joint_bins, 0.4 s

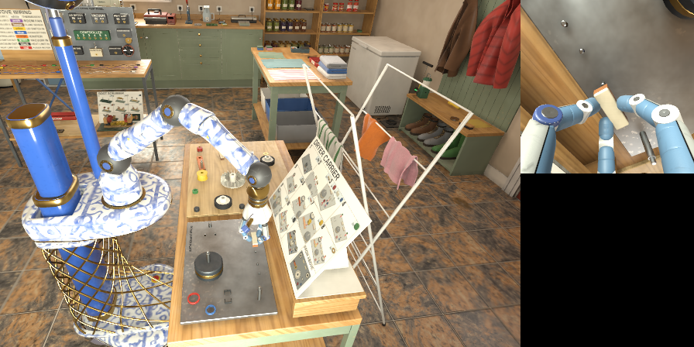R joints 17 45 -23 76 19 62 -162, 537 -284 68, 0 1 -100, -49 87 1, 20, tips 0 -17 146, 18 11 147, -15 7 146. Torso joints 527. Base. Camera 410 -1040 837, 14 82 -56, 99 -15 4

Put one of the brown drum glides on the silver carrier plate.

129 138 129 116 125 138 130 10 128 128 128 128 128 128 128 128 128 128 128 128 128
